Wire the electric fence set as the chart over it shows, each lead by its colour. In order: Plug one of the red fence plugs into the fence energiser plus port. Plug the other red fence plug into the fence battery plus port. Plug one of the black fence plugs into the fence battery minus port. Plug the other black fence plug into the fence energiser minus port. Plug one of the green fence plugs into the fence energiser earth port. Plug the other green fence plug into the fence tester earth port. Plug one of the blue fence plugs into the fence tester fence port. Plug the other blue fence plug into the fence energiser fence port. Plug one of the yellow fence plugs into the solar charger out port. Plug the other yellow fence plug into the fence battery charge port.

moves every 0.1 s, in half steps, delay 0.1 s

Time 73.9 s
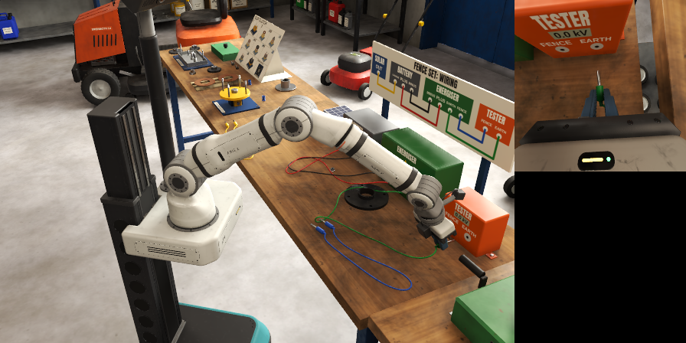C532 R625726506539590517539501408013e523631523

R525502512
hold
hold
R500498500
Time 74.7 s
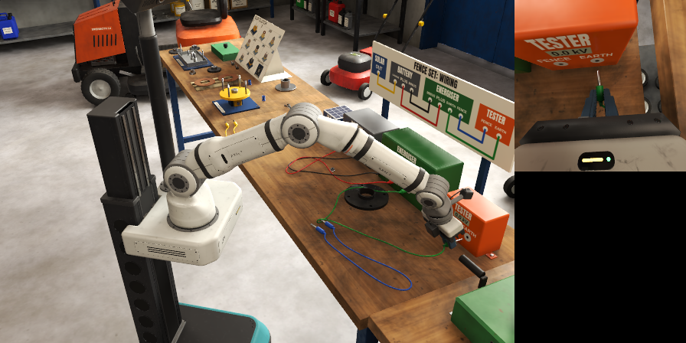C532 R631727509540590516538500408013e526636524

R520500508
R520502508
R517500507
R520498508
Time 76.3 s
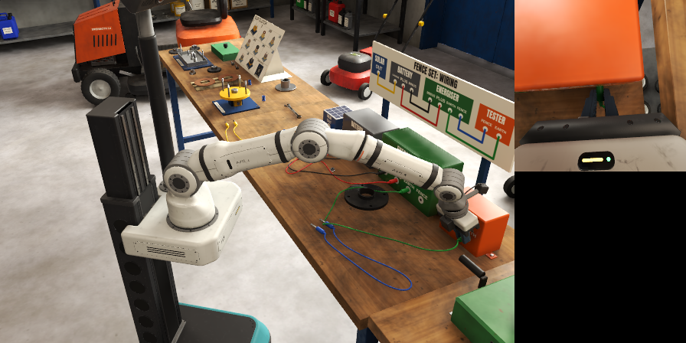C532 R642726513538591515538500408013e533649527

R497500499
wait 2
R497500499500500500510
R497500499500500500508
hold
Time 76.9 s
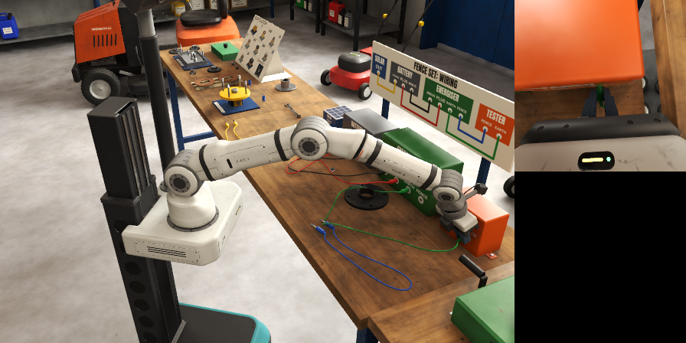C532 R642726514540590516538499407013e532647526

hold
hold
hold
R493488498500500500503
R484468495
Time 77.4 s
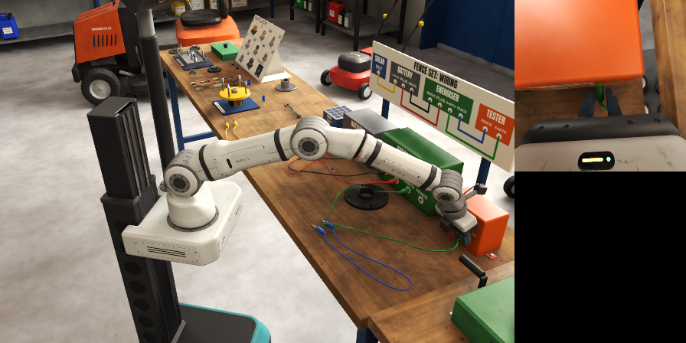C532 R642727513540590516538499408021e532647526

R467452496501492502500
R444446502499480504500
R423452510498466505500
R405460518496452508500
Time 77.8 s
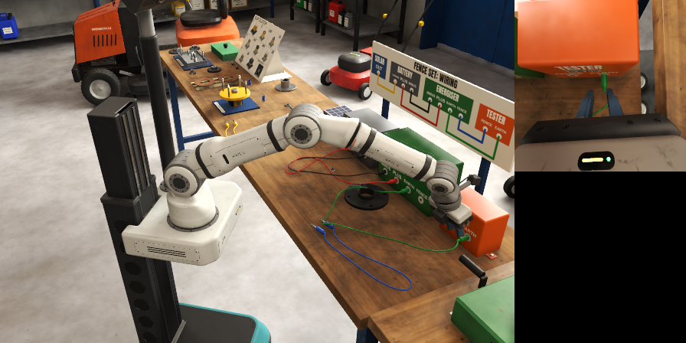C532 R633717513537591519546500411024e528638526

R395474526494444508500
R393486528492442509500
R391492529492442509500
R390494529492442507500
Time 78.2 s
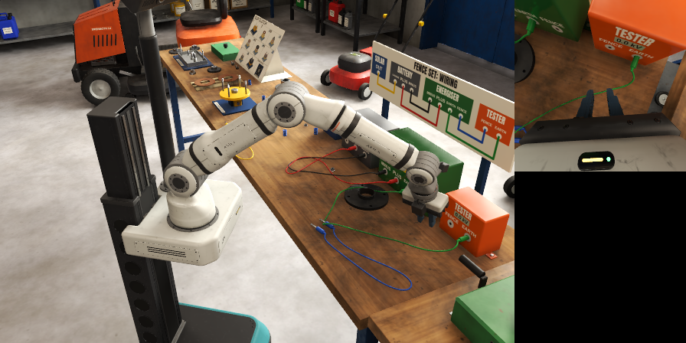C532 R612713518524594526576499435024e518622527

R389496528492442507500
R388498526491442505500
R390500523491442505500
R389502521491442503500
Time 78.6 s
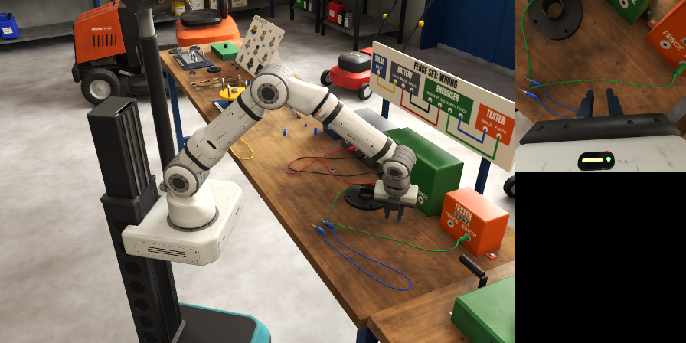C532 R590712523510596527596499471024e508611530

R393504520491442503500
R396508519490446501500
R408512517490452501500
R421514517492458501500
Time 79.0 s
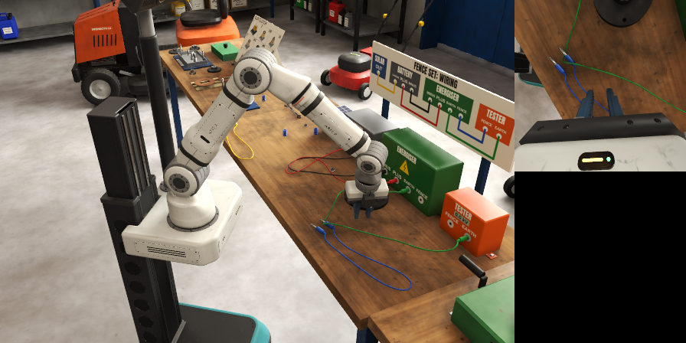C532 R568713527499598522600499509024e498602534

R437520513494464502500
R451526511496472499500
R467528509498482501500
R484526508498490501500
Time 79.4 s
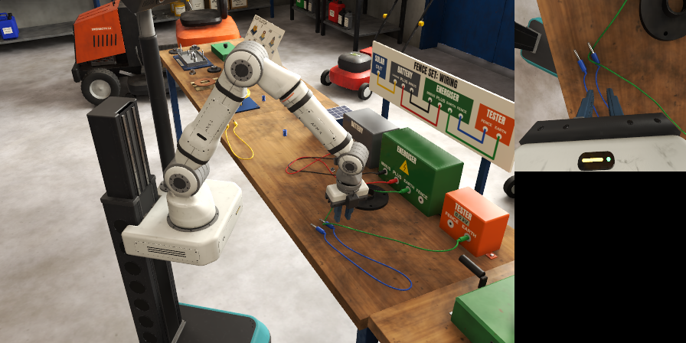C532 R556718530495598517595499532024e492598537

R497518503
hold
R500502500
hold
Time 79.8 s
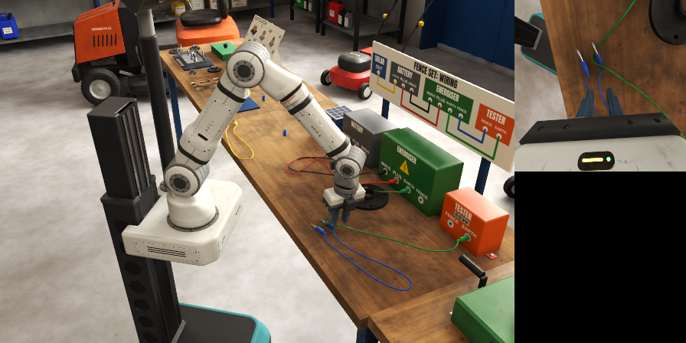C532 R555721531494599516594500535024e493599537

hold
R497516503500500500496
R494534506
R494548506
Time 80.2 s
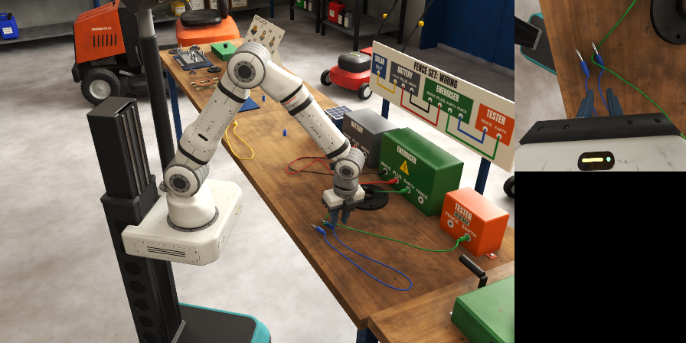C532 R555723531494599516594500535024e494599537

R496550506
R496546506
R498538505
R499528503
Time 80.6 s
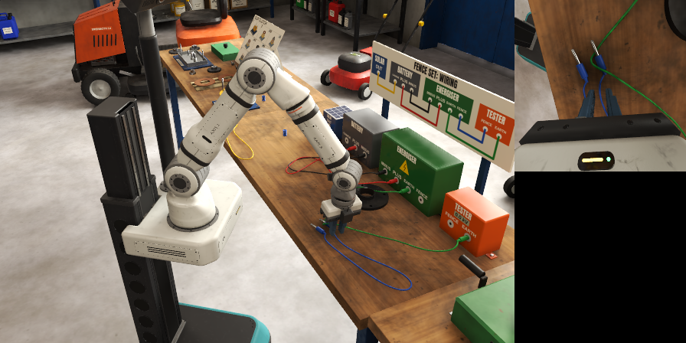C532 R554733532494599516594500535020e499603536

R498520501
R498512501
hold
hold
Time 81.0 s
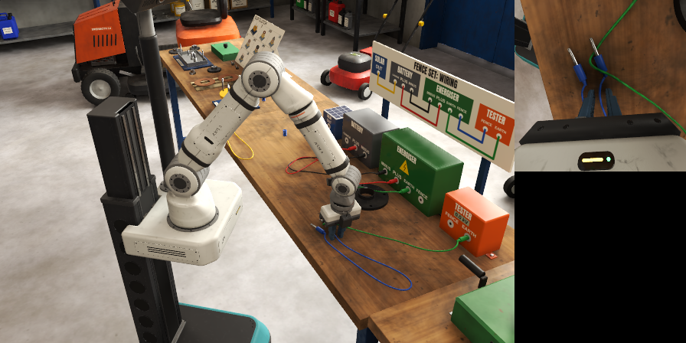C532 R554737533494599516594500535020e502605536

R500498500502500499480
hold
R500500500500500500500
R500500500
hold
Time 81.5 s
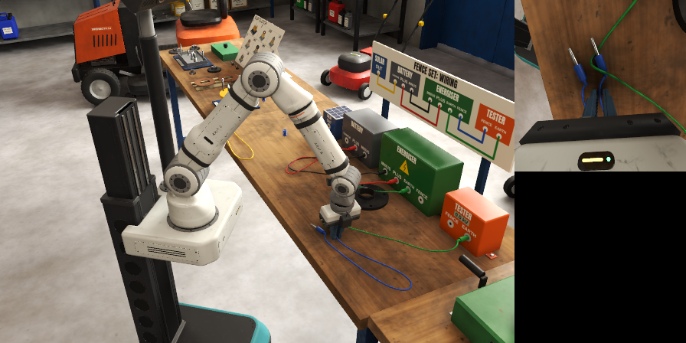C532 R554737533494598517594499535005e502605536

hold
hold
hold
R506498492
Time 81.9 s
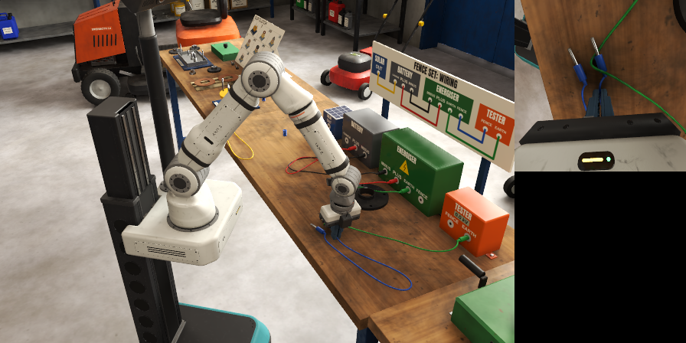C532 R554737533494598516594500535003e502605536

R512496481
R519496470
R524498464
R528498459
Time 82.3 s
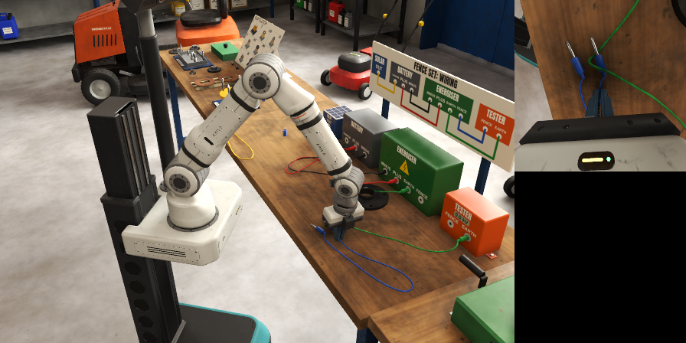C532 R556736529494598516594500535003e503606534

R529500456
R527500461
R522500467
R519500475
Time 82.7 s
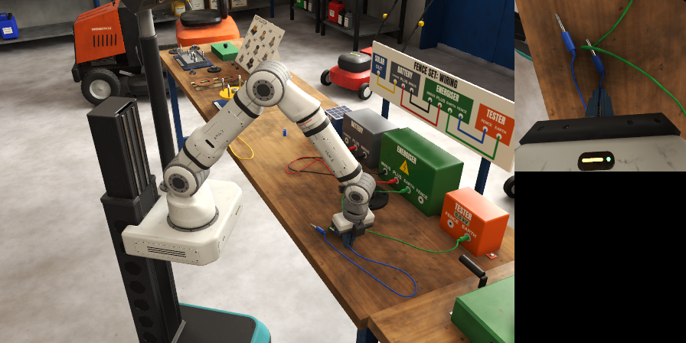C532 R562736521494598517594500534003e506609530

R512500479500500500519
R507500489
hold
hold
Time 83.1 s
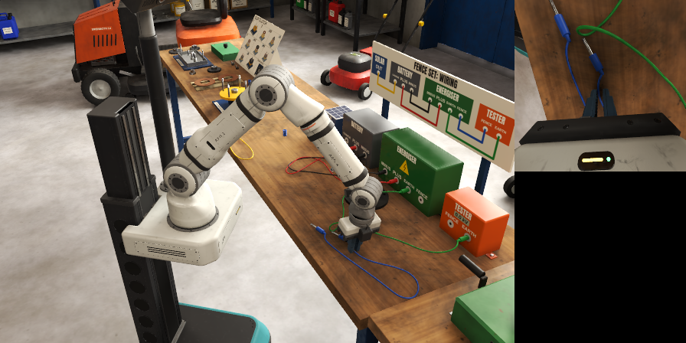C532 R565736516494598517594500535014e507611527

R498498501
R500486500502498499500
R499472504504494501506
R501464510512486504500
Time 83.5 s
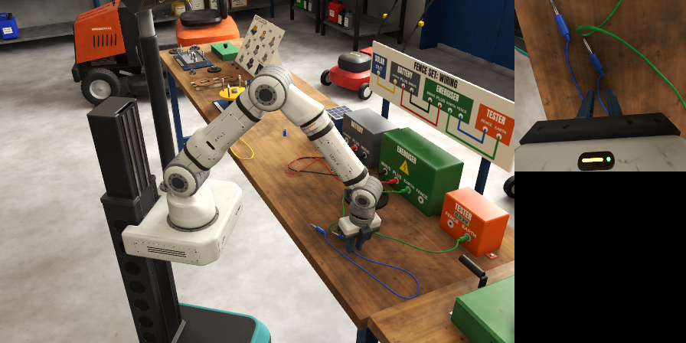C532 R565735517494598517594500535022e507611527

R501466516518478509500
R503472520521476512500
R504476524521476512500
R503480522518480511500
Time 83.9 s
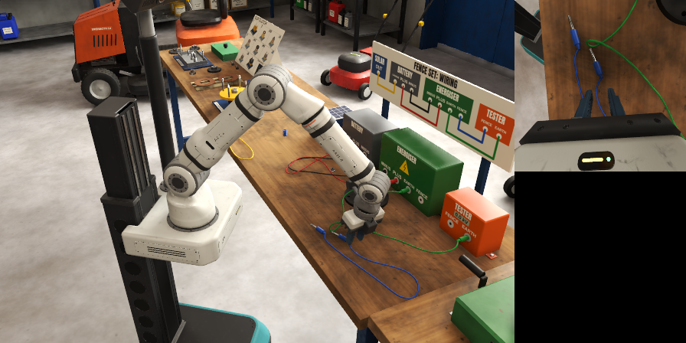C532 R565728519486596526588500547028e507611527

R502484518513484508500
R500488513508488506500
R501490510506492504500
R499496504503496503500
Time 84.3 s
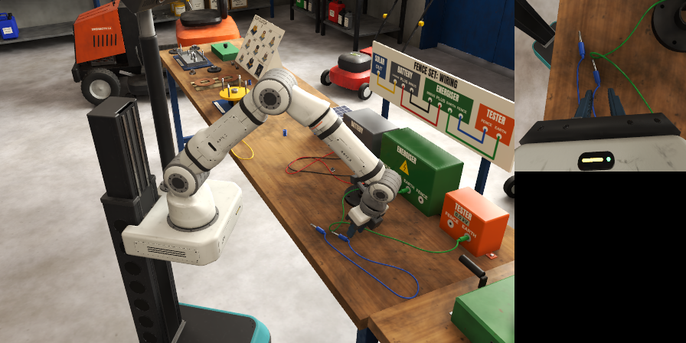C532 R565725523477592533582500558028e510614527

R501500502503498501500
R500500500
hold
R498502501
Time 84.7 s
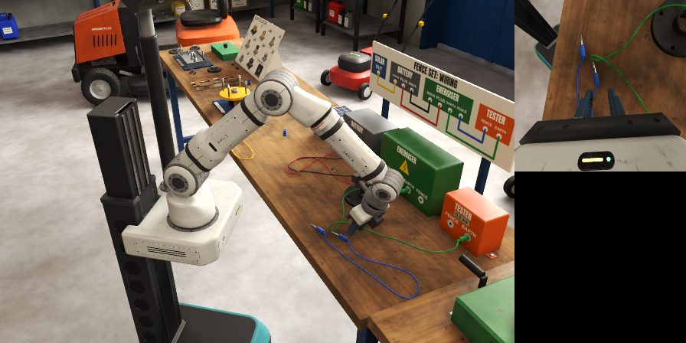C532 R566724524475591534581500559028e510614527

R490512508500496500500
R482524515500490500500
R479532518500486500500
R479536518500486500500
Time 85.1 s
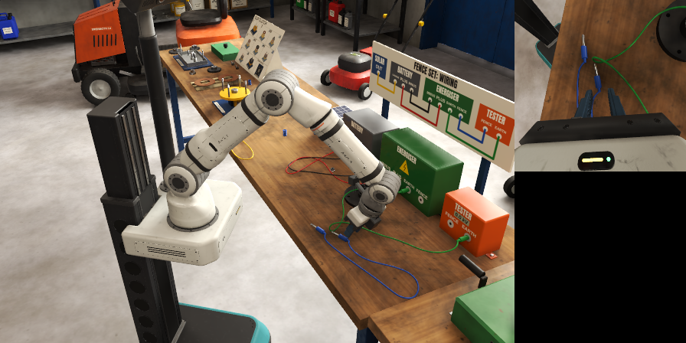C532 R563728526474591533578500563028e511614528

R482534517500488500500
R486530513500492500500
R492524507
R495518504
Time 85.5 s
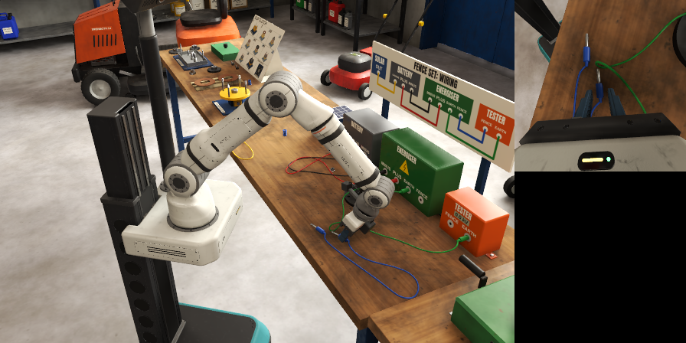C532 R560735529471591531573500568028e513616529

hold
hold
R500500500500500500472
R500500500
hold
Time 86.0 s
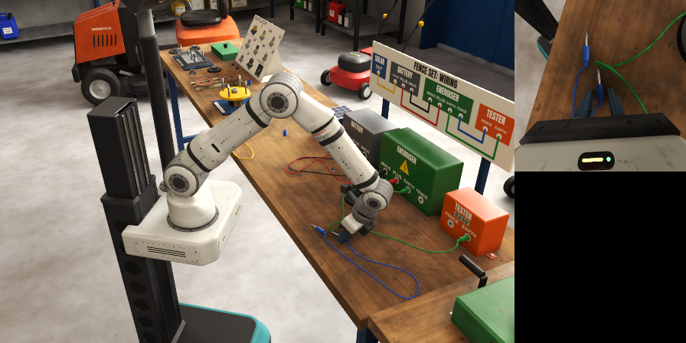C532 R560736529471591531573500568028e514617529

hold
hold
hold
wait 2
R500480500500504500500
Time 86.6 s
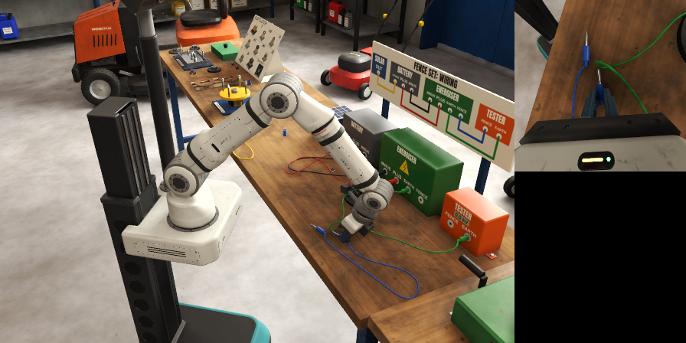C532 R560736529471591531573500568013e514617529

R500460500500512500500
R506448498500524500500
R514448497500536500500
R530452494500546500500
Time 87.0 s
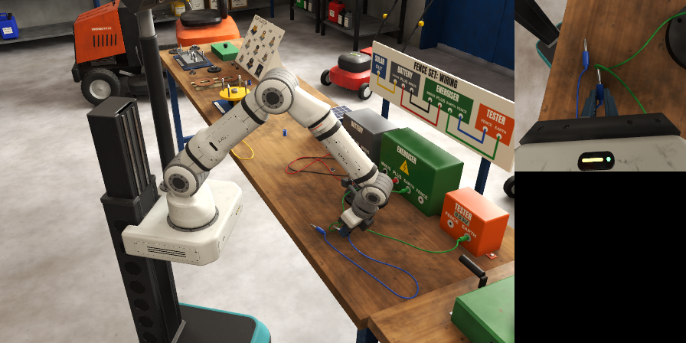C532 R560730529474591533579500562013e510613529

R544458491500552500500
R556468489500556500500
R563478487500556500500
R565486486500556500500
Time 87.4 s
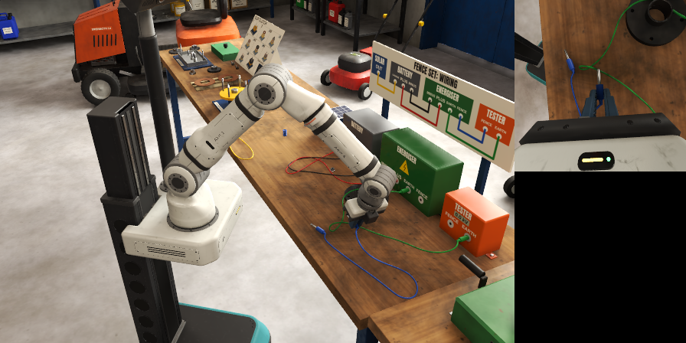C532 R568721528487591540595500530013e506611527

R567492485500556500500
R567498485499556498500
R568502487499556498500
R568502487499556498500
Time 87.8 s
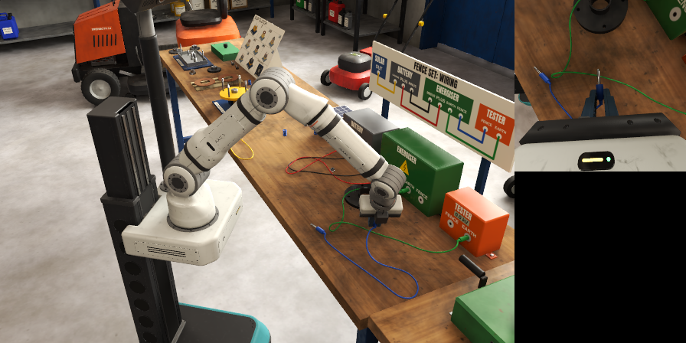C532 R582719525504591542600500491013e508612526

R567502485500556500500
R568502487500556500500
R566504488500556500500
R567506492499556498500
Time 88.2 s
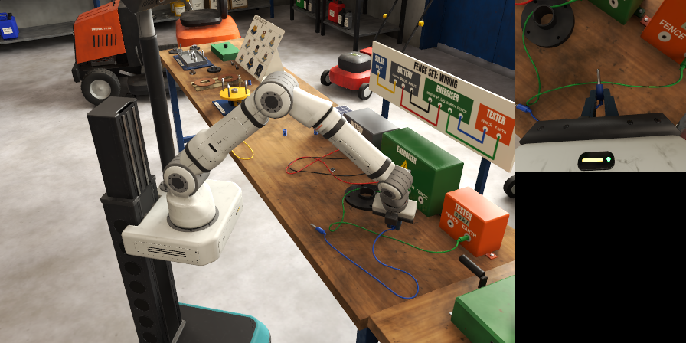C532 R596720522520591537588500452013e511615525

R565508492499556498500
R562512496499552498500
R555514500499548498500
R547518507499542498500
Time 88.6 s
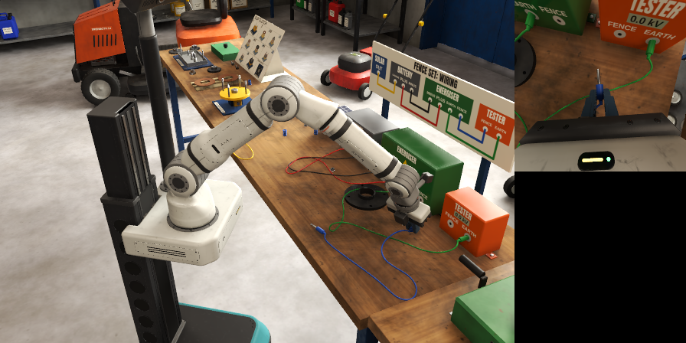C532 R609722520533590527563500422013e515619527

R540520512500536500500
R539518516500526500500
R539516516500516500500
R532508514
